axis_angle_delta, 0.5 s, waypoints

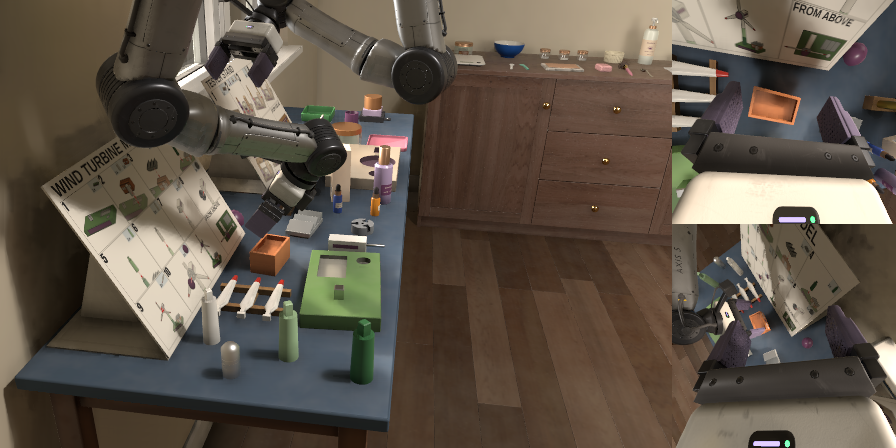R 281 -133 333, 13 75 -65, 99 -17 0, 94. L 169 -33 109, 60 4 -80, 21 -97 11, 94. Base. Camera -332 881 581, 33 -84 -43, -92 -38 3

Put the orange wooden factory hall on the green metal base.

right position: 0.0 0.0 0.0
left position: -0.2 -0.3 -0.9; rotation: 0.73 -0.26 -0.63 9.1
base: 0.0 0.0 0.0
